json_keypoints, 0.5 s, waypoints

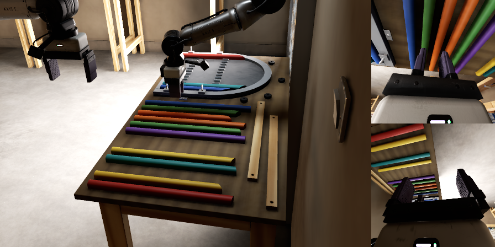R 443 73 298, 0 0 -100, 0 -100 0, 94. L 97 243 94, 1 0 -100, 100 1 1, 30. Base. Camera 1254 589 669, -83 -23 -50, -24 97 -6
{"right": {"points": [443.0, 73.5, 418.0, 443.2, 130.4, 298.0, 443.2, 16.4, 298.0]}, "left": {"points": [96.2, 242.7, 213.6, 122.2, 242.7, 93.8, 71.9, 242.4, 93.4]}, "base": [0.0, 0.0, 0.000]}

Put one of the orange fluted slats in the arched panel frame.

{"right": {"points": [442.6, 73.7, 417.8, 442.6, 130.7, 297.8, 442.6, 16.7, 297.8]}, "left": {"points": [112.3, 239.3, 213.6, 136.9, 239.7, 93.5, 86.6, 239.4, 93.7]}, "base": [0.1, 0.0, 0.000]}
